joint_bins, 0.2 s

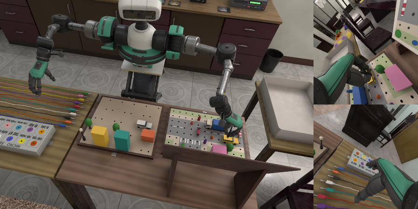R joints 85 97 -65 119 77 -68 35, 460 -422 1024, 1 0 -100, 98 -17 1, 96, tips 15 -12 123, 21 106 124, 4 106 125, -13 107 122, -28 104 102. L joints 125 71 -124 86 62 -91 104, 503 558 949, -1 1 -100, 0 -100 -1, 6, tips 15 -34 124, 24 -54 125, 6 -56 126, -10 -43 56, -22 -42 51. Torso joints 227. Base. Camera 1167 257 1790, -68 -8 -73, -18 98 5

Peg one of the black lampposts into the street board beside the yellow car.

128 128 128 128 128 128 128 255 128 128 128 128 128 128 128 128 128 128 128 128 128 128 128 119 133 130 106 124 147 110 0 128 126 128 127 129 128 128 128 128 128 128 128 128 128 128 128 128 128 128
